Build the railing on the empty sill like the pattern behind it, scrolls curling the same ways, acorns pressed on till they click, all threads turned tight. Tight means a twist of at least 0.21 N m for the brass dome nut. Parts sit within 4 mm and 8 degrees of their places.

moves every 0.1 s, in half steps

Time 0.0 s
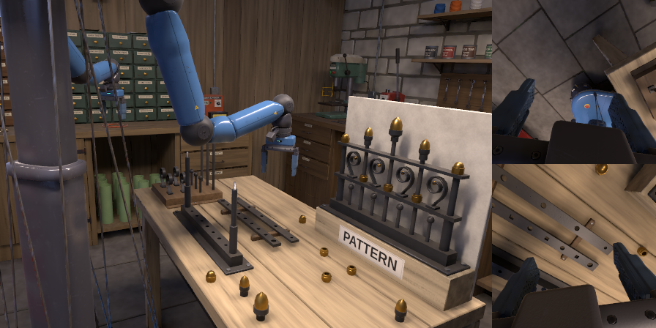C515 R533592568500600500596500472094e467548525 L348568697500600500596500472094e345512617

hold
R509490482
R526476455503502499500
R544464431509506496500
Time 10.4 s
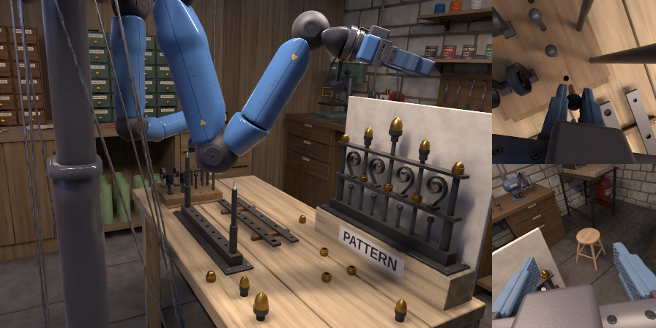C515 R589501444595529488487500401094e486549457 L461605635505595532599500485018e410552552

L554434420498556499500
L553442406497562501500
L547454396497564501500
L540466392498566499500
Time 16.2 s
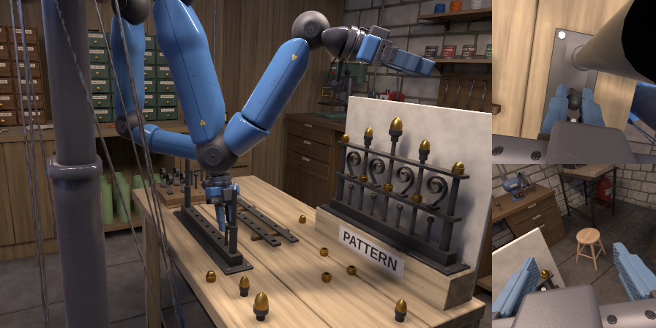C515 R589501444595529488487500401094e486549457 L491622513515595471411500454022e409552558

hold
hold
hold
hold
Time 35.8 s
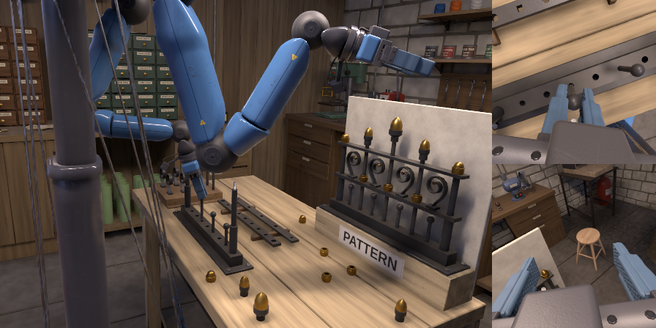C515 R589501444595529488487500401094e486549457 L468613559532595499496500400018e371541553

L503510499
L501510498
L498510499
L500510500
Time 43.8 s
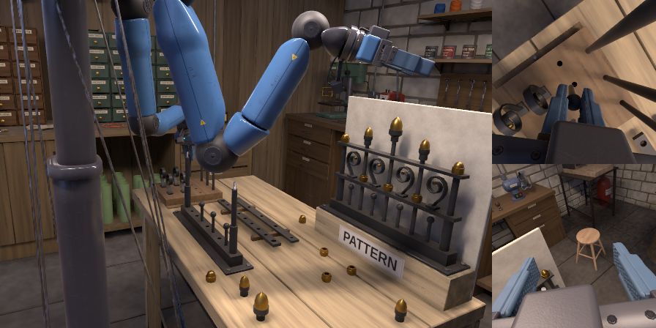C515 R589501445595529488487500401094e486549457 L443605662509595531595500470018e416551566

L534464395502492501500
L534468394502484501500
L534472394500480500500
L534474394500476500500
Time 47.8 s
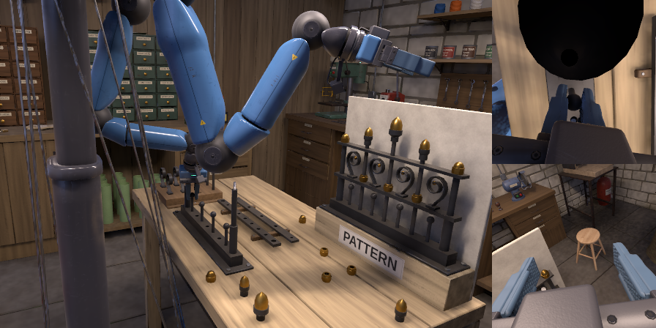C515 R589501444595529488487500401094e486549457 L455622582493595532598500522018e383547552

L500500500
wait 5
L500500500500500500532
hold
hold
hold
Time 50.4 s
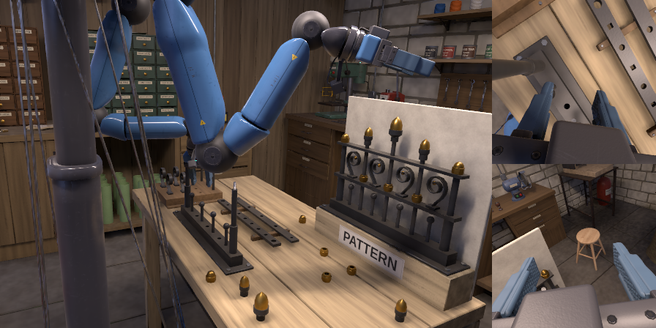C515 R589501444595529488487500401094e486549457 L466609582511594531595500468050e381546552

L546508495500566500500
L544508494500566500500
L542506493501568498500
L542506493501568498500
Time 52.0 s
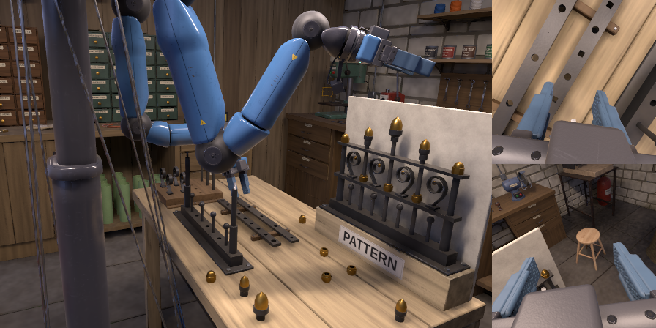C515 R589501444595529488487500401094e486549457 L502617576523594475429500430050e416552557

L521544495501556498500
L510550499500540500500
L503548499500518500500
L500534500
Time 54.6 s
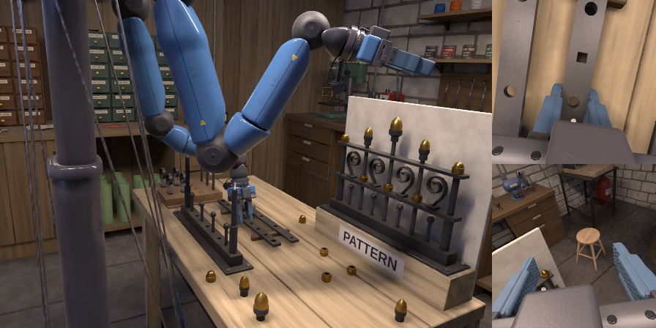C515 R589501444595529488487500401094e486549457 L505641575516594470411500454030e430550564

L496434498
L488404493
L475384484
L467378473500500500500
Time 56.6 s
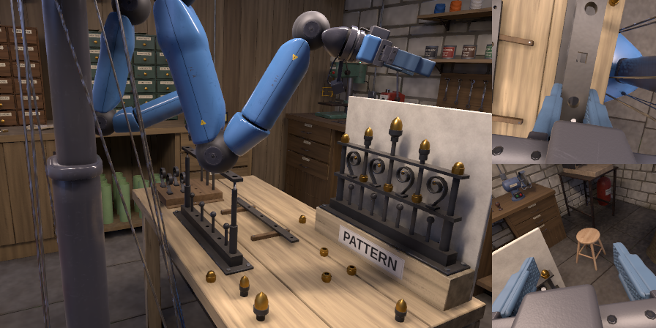C515 R589501444595529488487500401094e486549457 L473581547516594470411500454030e388548552

hold
L500496500
L501500498
L499504497
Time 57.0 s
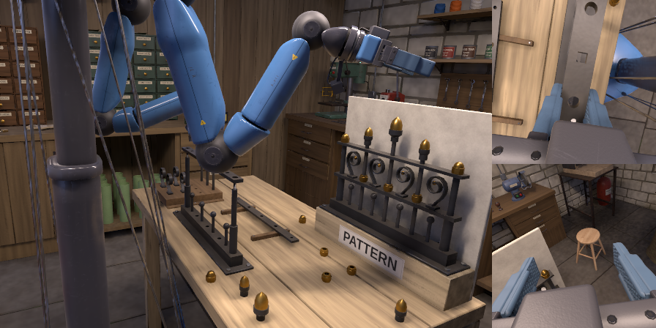C515 R589501444595529488487500401094e486549457 L473581547516594470411500454030e388548553

L498506499
L497506501
L497506501
L498504499
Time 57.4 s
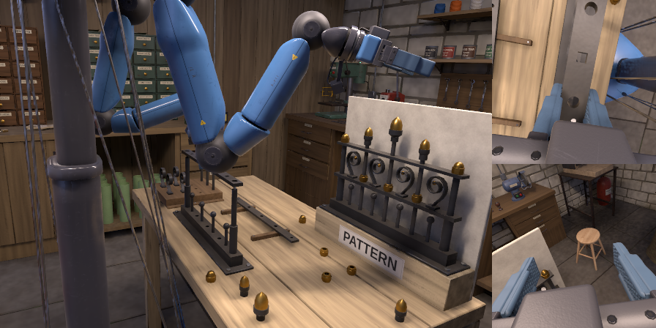C515 R589501444595529488487500401094e486549457 L473584547516594470411500454030e387548552

L500504500
L500506500
L499506502
L497506501
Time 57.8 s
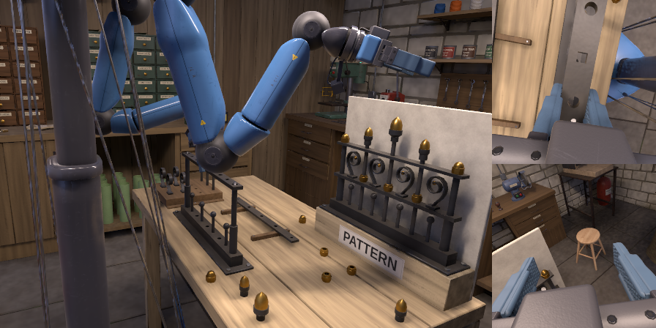C515 R589501444595529488487500401094e486549457 L473587547516594470411500454030e387548552

L498504499
L498504499
L500504500
L500504500
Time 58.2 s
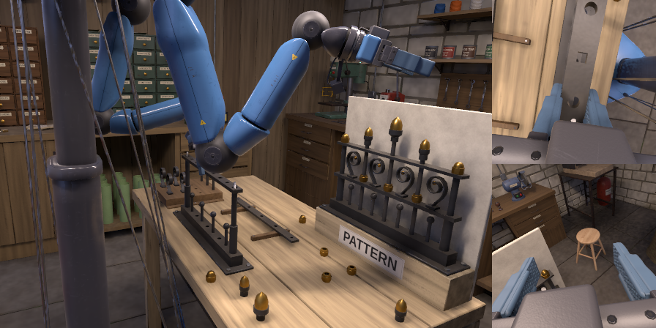C515 R589501444595529488487500401094e486549457 L473589547516594470411500454030e386548552

hold
hold
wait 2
L498492499
hold
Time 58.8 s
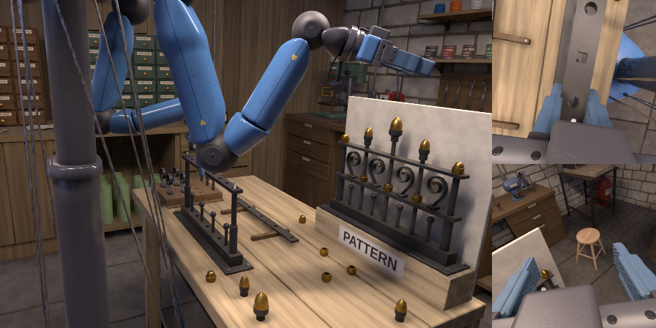C515 R589501444595529488487500401094e486549457 L473589547516594470411500454030e386548552

hold
hold
L498518499
L498540499
L498550499
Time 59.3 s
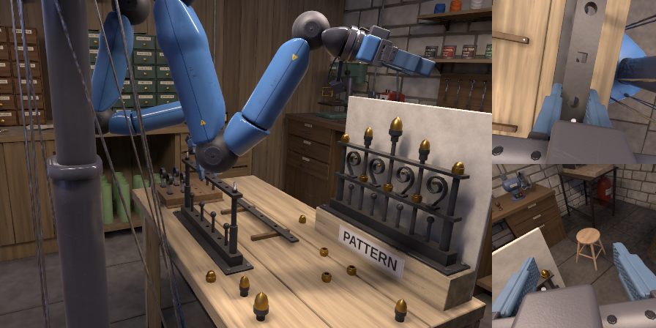C515 R589501445595529488487500401094e486549457 L473594547516594470411500454030e385547552

L498550499
L498550499
L500550500
L499548502
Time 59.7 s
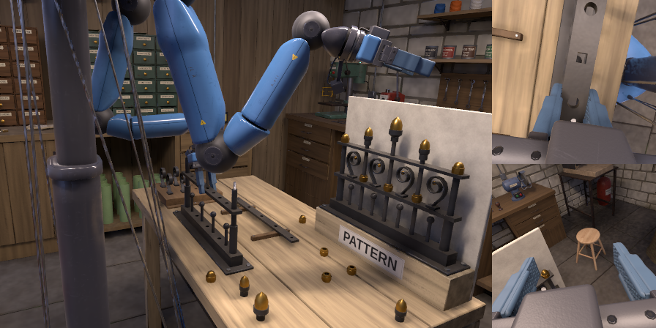C515 R589501445595529488487500401094e486549457 L473604546516594470411500454030e385547552

L497544501
L498530499
L498518499
hold
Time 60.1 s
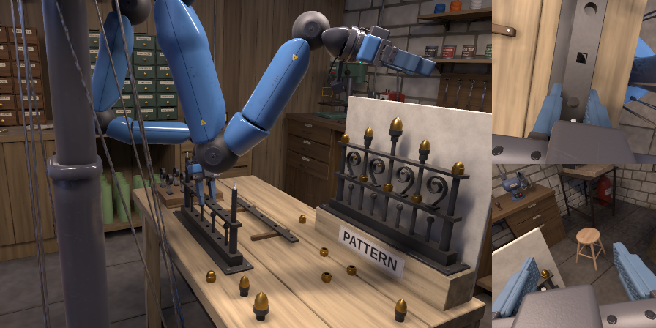C515 R589501444595529488487500401094e486549457 L473615546516594470411500454030e386547552

L499496502
hold
hold
R493536512501498503460 L498502499500500500520
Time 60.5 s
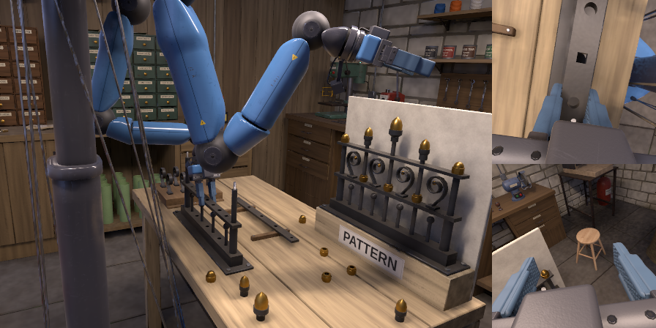C515 R589501444595529488487500401094e486549457 L473615547516594470411500454030e386547552

R486574526501498507500
R479598534501496514500 L498500499
R476610540503492520500 L500496500
R476618541503490524500 L499472502
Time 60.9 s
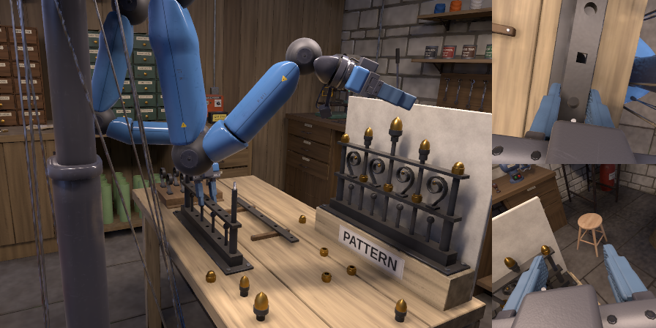C515 R585521451592538491490500400064e471552460 L473614547516594470411500454041e386547552

R476618541503490529500 L502444508500498500500
R475620543502490530500 L509426530496486498500
R474620545503490533500 L517416557490472497500
R473618542503488533500 L521414575488460496500
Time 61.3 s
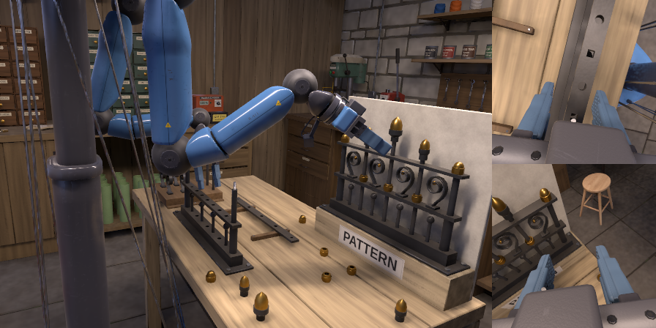C515 R579548461581558498498500400054e461552460 L475599553520593468417500445050e387547548

R473616542500488534500 L524416586488454493500
R472618544499488536500 L524418590486448492500
R473616542500488534500 L522420594487444491500
R471616541500488534500 L519422599489440487500
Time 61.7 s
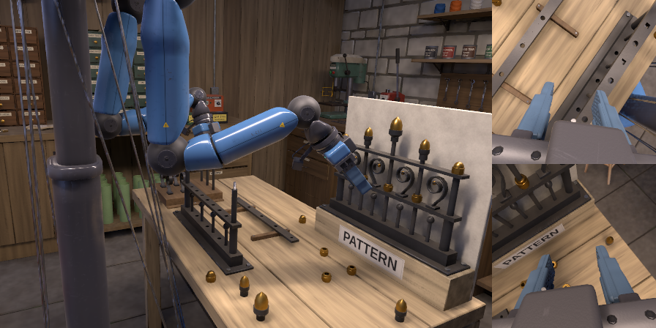C515 R573574470564577505507500400054e459552460 L479581573538588471443497418050e396549543

R471614541498488533500 L518424603488438484500
R471614541496488532500 L515424603490438481500
R471614541496488529500 L516424606493436478500
R473614538496490528500 L512424609497436476500
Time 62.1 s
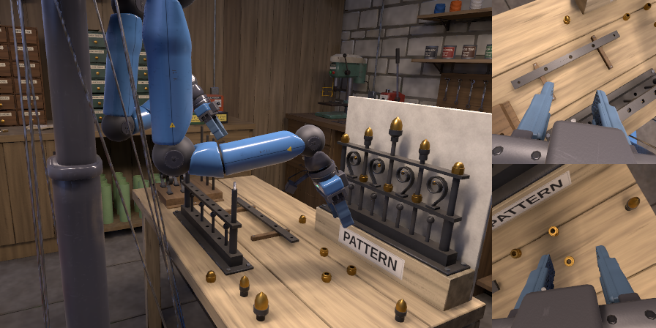C515 R566600479543590507516500401054e462552460 L483564596560579488487495401050e404551544

R475614534497492526500 L509424609502438476500
R480610525498492521500 L507422610505440473500
R486604517497494514500 L503422608508440472500
R493580510498498508500 L500420609512442473500
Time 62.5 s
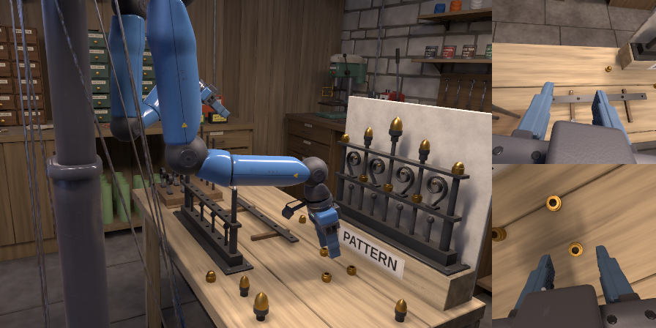C515 R562621484529596506521500402054e469552462 L483549617572567517527496404050e409551548

R496554503 L497416607516444475500
R498526499 L491414606519446476500
L488412603523448478500
L484408598524450481500
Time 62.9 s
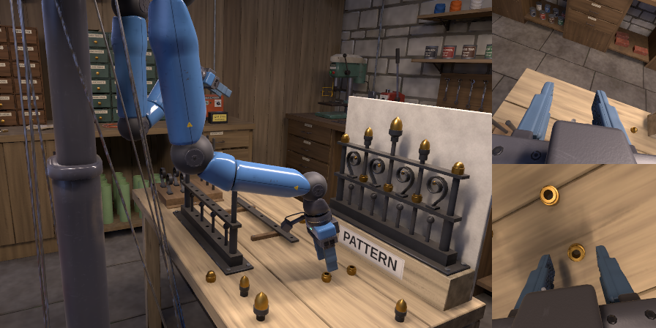C515 R561632485527596506521500402054e472551463 L481529643566547558567498426050e413552555

L480404592523454483500
L479404586521458486500
L480408580516466491500
L486426563510480494500
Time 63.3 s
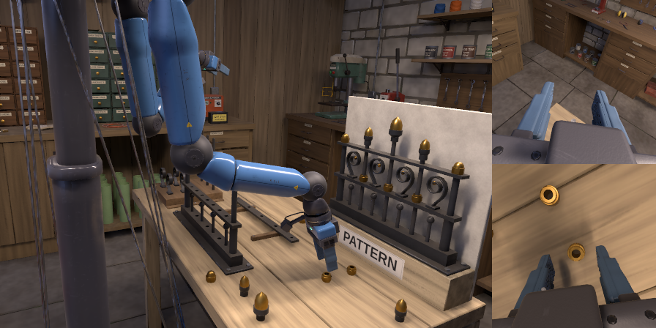C515 R561632485527596506521500402054e472551463 L476508662549531582586500449050e421551570

R500500500 L492448544
L495474522502498501500
L497492505
hold
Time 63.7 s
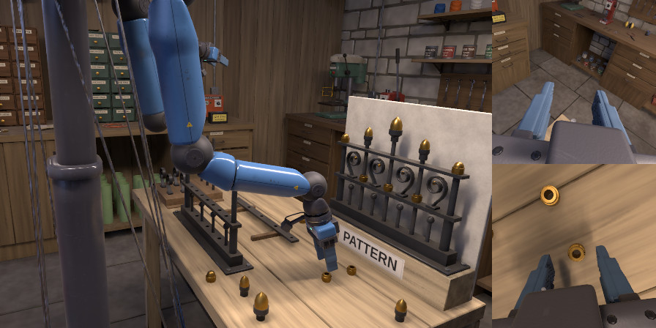C515 R561632485527596506521500402054e472551463 L475501668546529584588500452050e425549578

L501498498
R500504500
R503528499
R503550499
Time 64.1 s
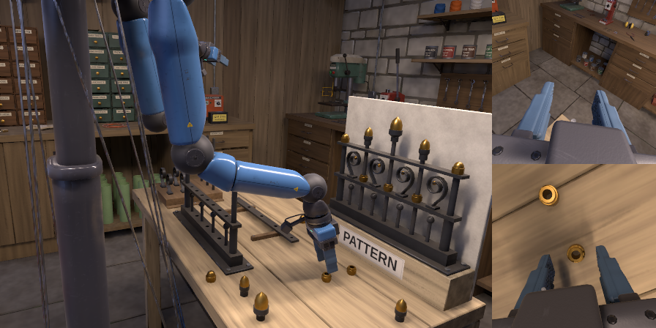C515 R562634485527596506521500402054e473551463 L475501668546529584588500452050e425549578

R501550498
R500538500
R498522499
hold
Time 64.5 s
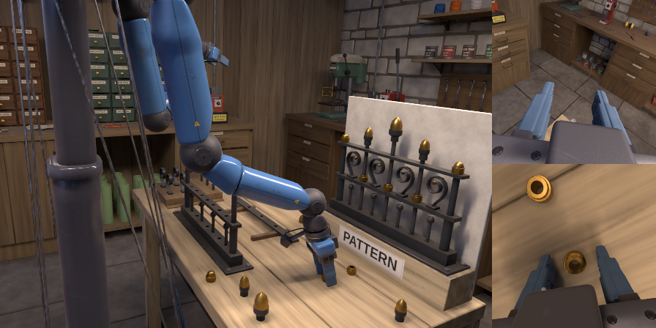C515 R562643485527596506521500402054e476551464 L475501668546529584588500452050e425549578

hold
hold
R500498500500500500460
R500500500500500500460
R500500500500500500460
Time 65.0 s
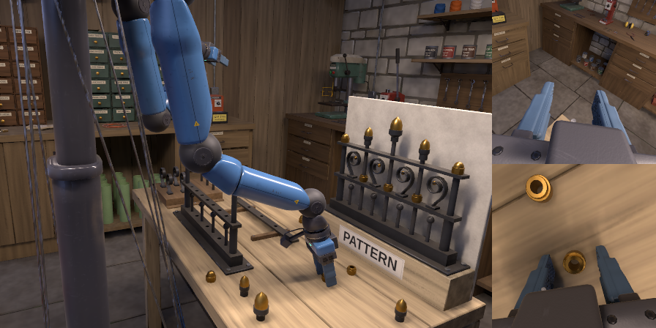C515 R562643485527596506521500402054e476551464 L475501668546529584588500452050e425549578

hold
R500498500500500500460
R500498500500500500469
hold
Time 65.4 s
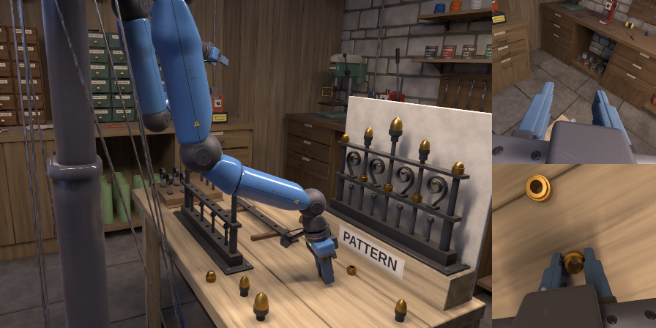C515 R562643485527596506521500402026e476551464 L475501668546529584588500452050e425549578

R500500500
R500496500
R495476502
R485454508500498500500
R464438521501490498500
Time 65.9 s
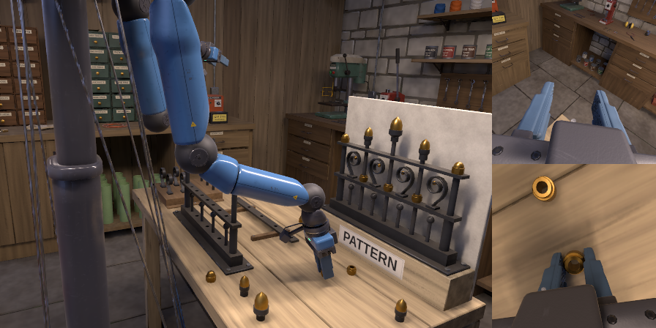C515 R560638486527596506522500402026e473551463 L475501668546529584588500452050e425549578

R443430535501480498500
R428428545500468500500
R421426550500460500500
R421428555501452498500
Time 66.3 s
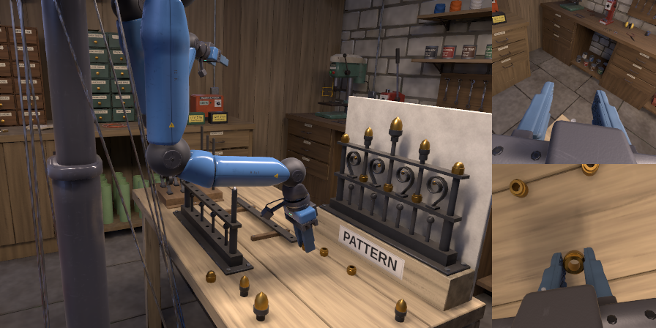C515 R546622494526596512542500409026e457552458 L475501668546529584588500452050e425549578

R423430559501448498500
R425430564500446500500
R423434567500444500500
R415444565502446501500
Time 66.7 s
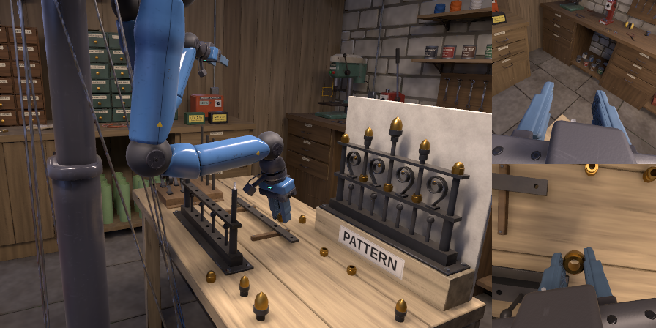C515 R528607508521596521574498433026e449551452 L475501668546529584588500452050e425549578

R408454562501452503500
R398470554499460502500
R389484550499466502500
R386496543501470503500
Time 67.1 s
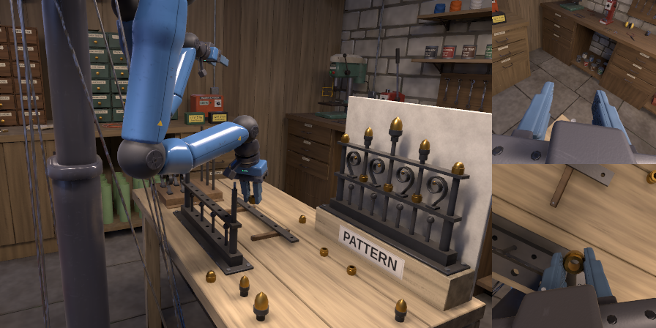C515 R506599519513596525591498459026e448549443 L475501668546529584588500452050e425549578

R389506538500476504500
R407516529500486504500
R430524521
R460532510
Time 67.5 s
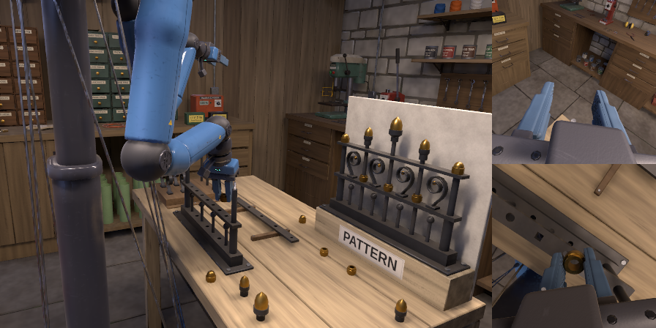C515 R488601525509596526595500470026e453548435 L475501668546529584588500452050e425549578

R486536504
R497524501
hold
hold
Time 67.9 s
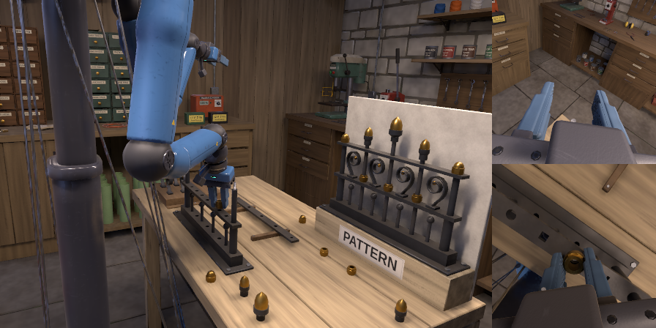C515 R484607526508596526595500470026e454548435 L475501668546529584588500452050e425549578

hold
R498508499
R498514499
R500510500
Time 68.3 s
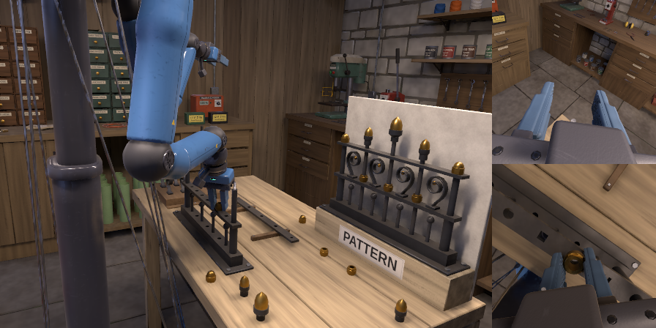C515 R484609526508596526595500470026e454548435 L475501668546529584588500452050e425549578

hold
hold
R500500500500500500528
hold
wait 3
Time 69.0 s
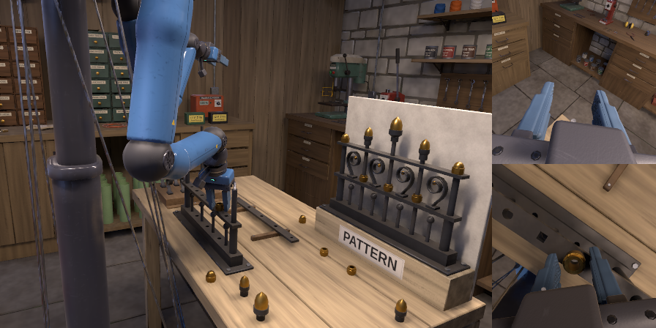C515 R484609526508596526595500470045e454548435 L475501668546529584588500452050e425549578

hold
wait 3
R500498500
R500494500
R501476498
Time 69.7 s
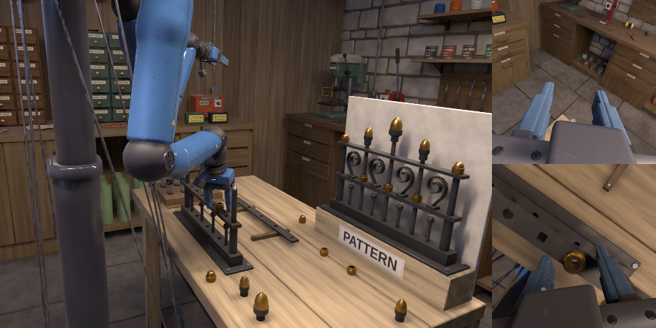C515 R484609526508596526595500470054e454548435 L475501668546529584588500452050e425549578

R506456497
R528454490501500498500
R552462483501502498500
R580468473504510497500
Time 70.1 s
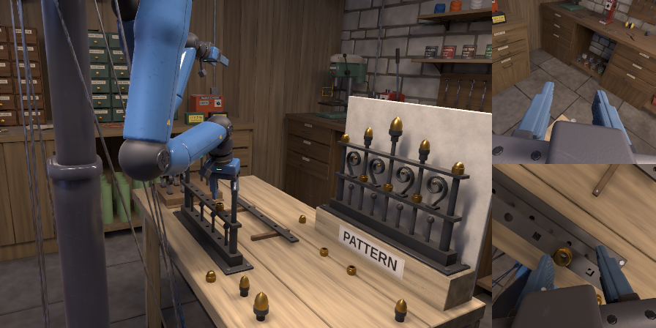C515 R489601524509596527595500470054e451548436 L475501668546529584588500452050e425549578

R603474469505520496500
R614482466506530492500
R616490465507536490500
R615504464507542490500
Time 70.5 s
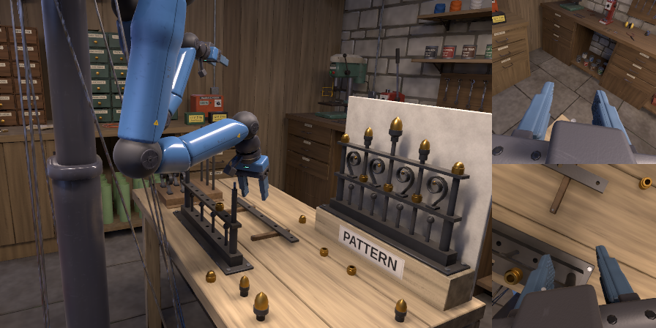C515 R511596518517594529589499454054e446549445 L475501668546529584588500452050e425549578

R615516464507548490500
R611530462506552492500
R608542463504554493500
R606550464503552495500
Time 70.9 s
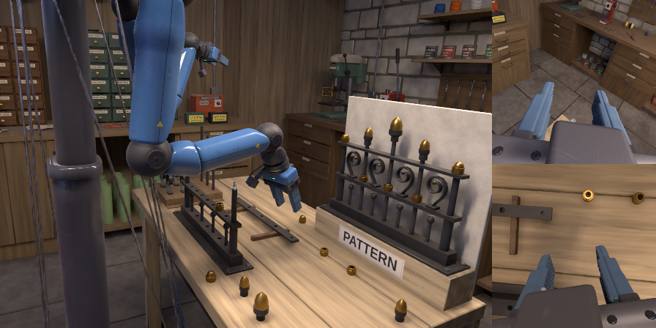C515 R539602509533591524563498422054e451551453 L475501668546529584588500452050e425549578

R603554465504548497500
R600554463503544499500
R600554463502540501500
R597556464500534500500
